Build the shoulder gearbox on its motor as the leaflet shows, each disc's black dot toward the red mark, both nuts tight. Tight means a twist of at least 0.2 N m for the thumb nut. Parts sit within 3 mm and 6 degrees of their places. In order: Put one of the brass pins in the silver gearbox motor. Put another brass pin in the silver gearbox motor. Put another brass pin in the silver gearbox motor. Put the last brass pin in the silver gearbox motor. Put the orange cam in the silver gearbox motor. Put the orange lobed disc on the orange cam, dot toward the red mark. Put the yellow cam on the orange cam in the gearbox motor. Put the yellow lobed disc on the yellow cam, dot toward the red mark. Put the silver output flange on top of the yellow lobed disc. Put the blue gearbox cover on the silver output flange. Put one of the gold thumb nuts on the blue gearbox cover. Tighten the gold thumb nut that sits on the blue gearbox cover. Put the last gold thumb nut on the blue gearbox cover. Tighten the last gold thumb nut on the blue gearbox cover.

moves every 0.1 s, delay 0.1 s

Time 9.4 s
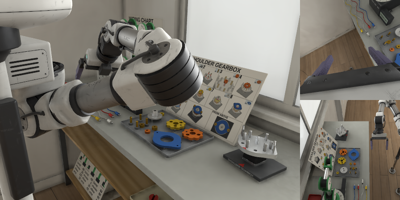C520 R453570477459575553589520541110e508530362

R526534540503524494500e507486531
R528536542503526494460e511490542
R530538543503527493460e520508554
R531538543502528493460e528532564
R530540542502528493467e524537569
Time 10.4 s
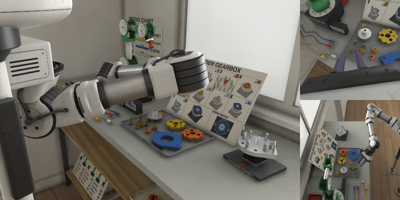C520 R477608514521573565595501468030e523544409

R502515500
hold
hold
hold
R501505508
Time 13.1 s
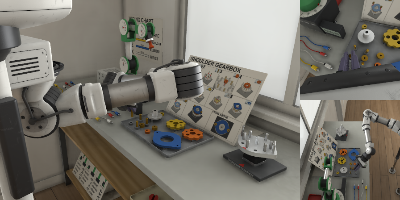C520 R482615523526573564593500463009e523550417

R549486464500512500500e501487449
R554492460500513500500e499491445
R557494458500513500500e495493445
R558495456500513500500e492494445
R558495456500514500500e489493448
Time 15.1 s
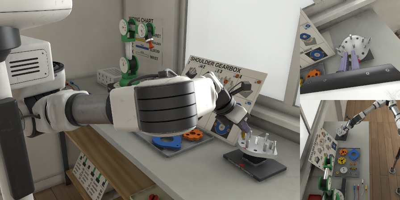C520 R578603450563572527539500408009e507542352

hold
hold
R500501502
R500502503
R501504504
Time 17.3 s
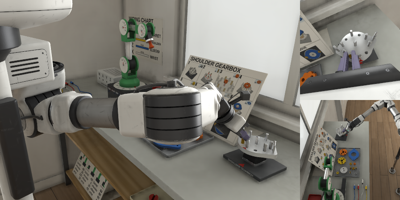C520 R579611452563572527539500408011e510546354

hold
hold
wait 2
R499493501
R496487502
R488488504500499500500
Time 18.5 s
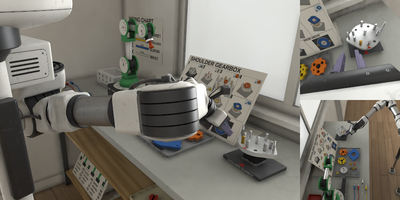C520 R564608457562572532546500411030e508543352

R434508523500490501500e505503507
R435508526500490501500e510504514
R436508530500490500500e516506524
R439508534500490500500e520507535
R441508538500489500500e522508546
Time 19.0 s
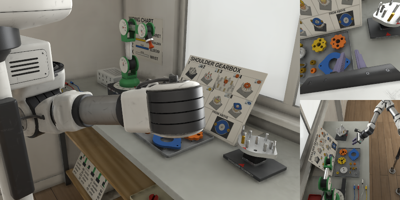C520 R528611470555572542561500421030e511545358

R443508542499489501500e524511553
R446507546500490501500e522512563
R448507548500490500500e518512570
R450507550500490500500e513510572
R452507549500490500500e507510570
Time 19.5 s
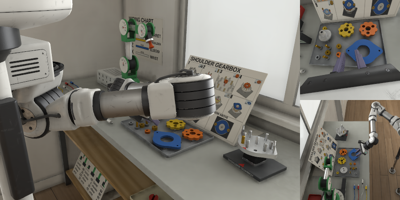C520 R501615492546572551574500433030e523550386

R459506542500492500500e502509560
R467505534500493500500e499508546
R479507522500495500500e498507530
R488510513
R495508505
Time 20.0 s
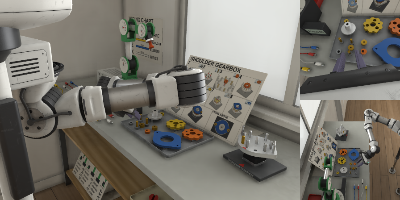C520 R485618509540573556582499443030e524554413

R498504502
hold
hold
R505505506
R509510511500499501500
R510516512
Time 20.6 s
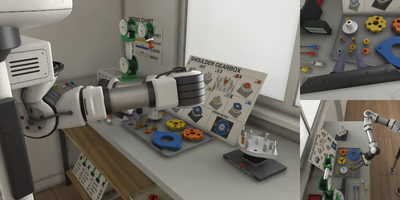C520 R484620511540573556582500443030e524556416

R507517508500500500500
R503512504
hold
hold
R500500499500500500470
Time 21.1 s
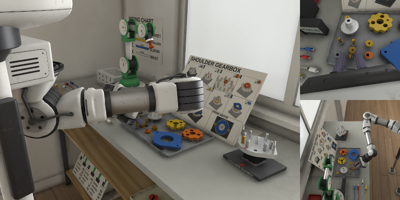C520 R487627515539573556582500443030e524560417

R500500500
hold
hold
hold
hold
hold
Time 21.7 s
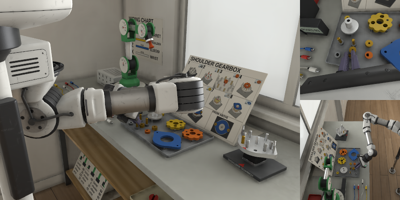C520 R487627515539573556582500443008e524560417

hold
R500492500
R501484499e501487495
R506481495e500484490
R512484490500501500500e502486481
R524487482500503500500e502488470
R535487475500505500500e502487458
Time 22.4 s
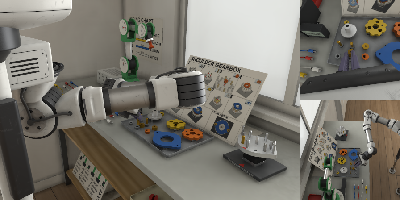C520 R489620513539573556582500443008e524555413

R545486467500506500500e500486444
R549485462500506501500e495485438
R552484460500506500500e491484435
R553483460500506500500e486484439
R553484461500507500500e483485444
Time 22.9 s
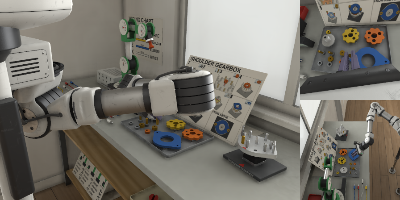C520 R511613496544573552576500435008e522548386

R553483461500507500500e480485449
R552483460500507500500e478486453
R552483460500506500500e477486458
R553484460500506500500e478489464
R553483461501507500500e479490469
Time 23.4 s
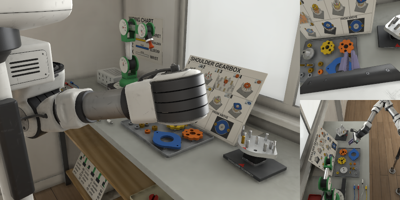C520 R537605477549573547569500427008e512541361

R552483460501507500500e480491474
R552484460500507499500e482491479
R552484460500506499500e485493484
R551484461500506500500
R548488463500506500500
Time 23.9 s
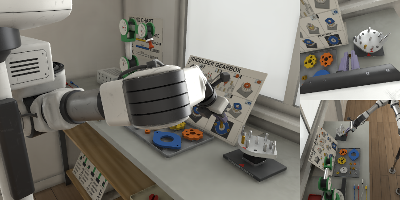C520 R561598459554573542561501420008e502536349

R543497467500506500500
R535514474500505499500
R526529480500503499500
R514533489
R505526495500501500500
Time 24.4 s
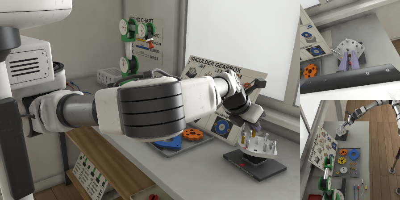C520 R583600442558573537553501415008e501541345

R500514500
hold
hold
hold
R500501499
R500503500
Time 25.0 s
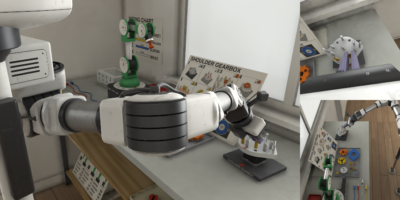C520 R585607441558573536552501415008e503545345

R500505500
R500506500
R500506500
R500505500
R500505500e501498502
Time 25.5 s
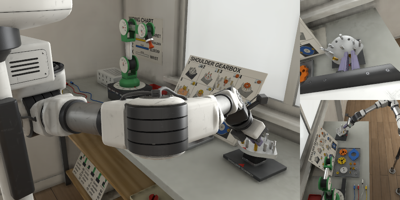C520 R585609441558573536552501415008e503547345

R500506499e501499502
R500505499e501501501
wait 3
R500500499499500500515
R500500499499500500507
hold
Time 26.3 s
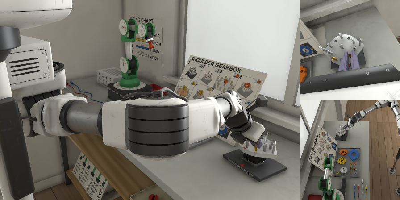C520 R585611441558573536552501415008e503547345

hold
hold
hold
hold
hold
R499491501
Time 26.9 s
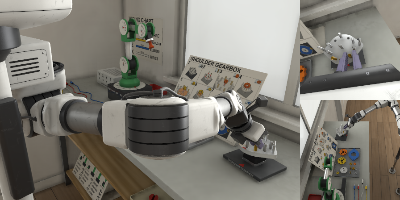C520 R585611441558573536552500415015e503547345

R498482502
R491477508501499500500
R484480515501498500500
R474490523500496500500
R467499530499495500515
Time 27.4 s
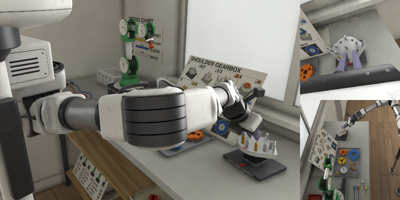C520 R581603444558573537553501415015e502543345

R460506537500495500500e508498511
R455508542500494500500
R451509543500493500500
R450509544500493500500
R450509544500494500500e518505525
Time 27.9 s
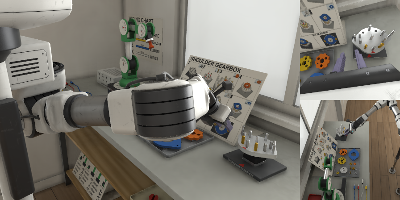C520 R564605460555573542560500420030e507543351

R450509545500494500500e520505532
R451508544500493500500e520507536
R451508544500493500500e520509539
R451509544500493500500e519509544
R450509544500494500500e518509548
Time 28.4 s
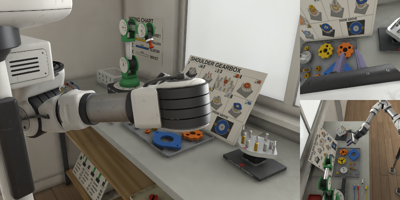C520 R536609484549572548570500428030e517546367

R450509543500494500500e515508553
R450508543500493500500
R450508544500493500500
R450508544500493500500e505511560
R450508543500494500500e501509561
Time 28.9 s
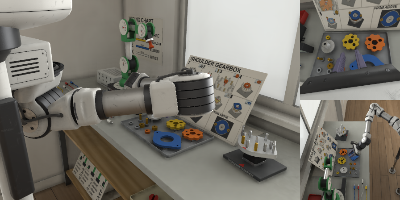C520 R511613505544572554578500437030e524551394

R453508541500494500500e497510558
R460506535501495500500e493508551
R468506528501496500500
R479508518500497500500
R488510510500498500500
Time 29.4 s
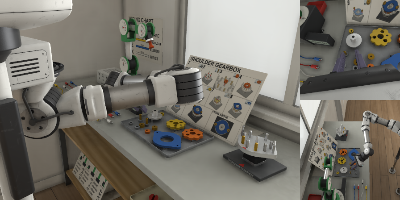C520 R490617524539572558583500444030e523555421

R496508504
hold
hold
hold
R504505506
R508510513
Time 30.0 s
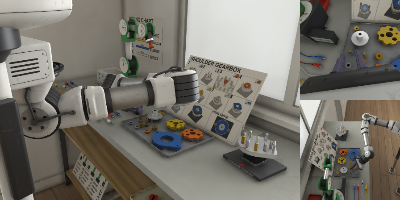C520 R487620527538572558584500446030e522558425

R509516514
R507517509
R503512504
hold
hold
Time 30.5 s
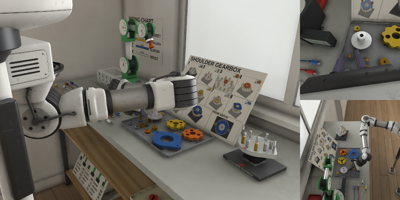C520 R490626532538572558584500446030e521562427

R500500499500500500470
hold
hold
hold
hold
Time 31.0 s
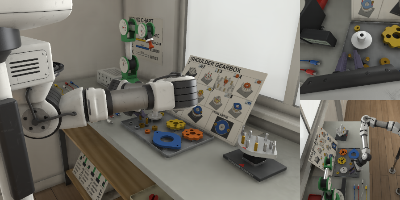C520 R490626532538572558584500446013e521562427

hold
hold
hold
R500491501
R501481500e500486498
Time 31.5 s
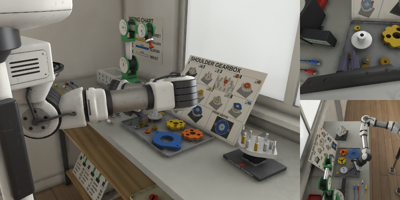C520 R490626532538572558584500446008e521562427

R508472497500501500500e501479492
R517471493
R530477489500503500500
R541485485500504500500
R553490481500506500500
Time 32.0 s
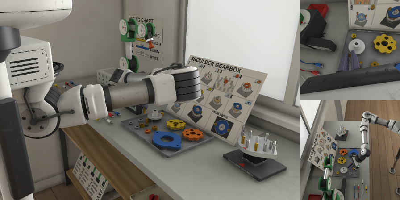C520 R494616530538572558583500445008e523554421

R560490478500507501500e505492458
R564489475500507500500e503490457
R564489474500507500500e501491459
R562490472500507500500e499493462
R561490470500507500500e497493465
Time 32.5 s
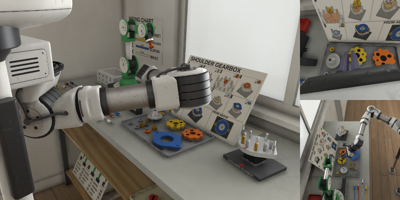C520 R522610520544572553577500436008e524551402

R559490466500507500500e496494465
R557489464501507500500e495494465
R555489461501507500500
R553489458500507499500
R551490455500507500500
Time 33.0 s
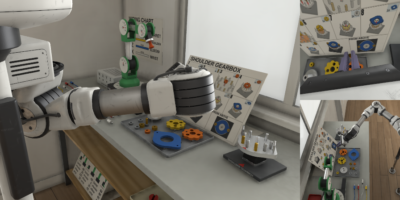C520 R552605503550572548569501428008e522548384

R549490453500507500500e490494469
R548490451500507500500
R545490450500507500500
R542491453500506500500
R538494458500505500500
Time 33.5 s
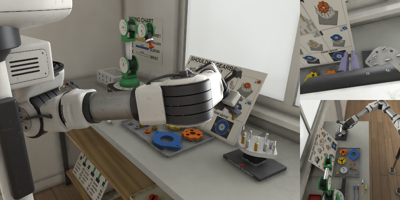C520 R579600478555572541559501419008e517546369

R531503466500505500500
R524514473500504500500
R515521484
R507522492e501508499
R501514498e501504501
